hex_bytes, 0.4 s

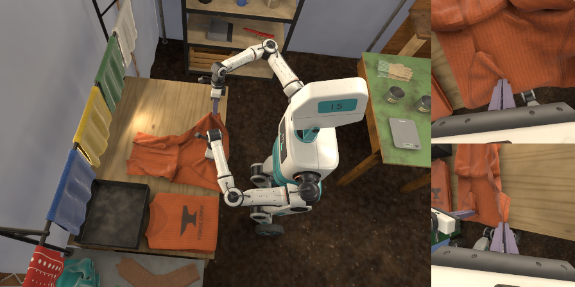R 70 1321 865, -3 94 -34, 15 34 93, 4. L 59 1443 644, 0 100 0, 27 0 96, 2. Base. Camera 2304, 5 89 45, 100 -6 0

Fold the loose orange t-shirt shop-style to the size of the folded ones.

800800800800800800FFF8268AA7E77BF8037A5FFF800800800
